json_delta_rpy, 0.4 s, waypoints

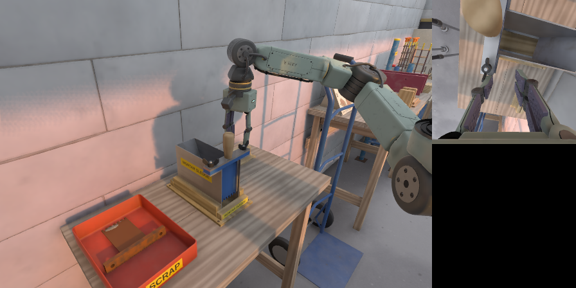R 692 15 206, 0 0 -100, 98 22 0, 44. Base. Camera 251 545 527, 64 -63 -45, -70 -71 0

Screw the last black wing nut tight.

{"arm": {"position": {"x": -27.4, "y": 9.0, "z": 26.3}, "rotation": {"roll": -0.2, "pitch": 0.4, "yaw": 3.4}, "grip": 0.31}, "base": {"forward": 0.0, "left": -0.2, "turn_left": 0.0}}
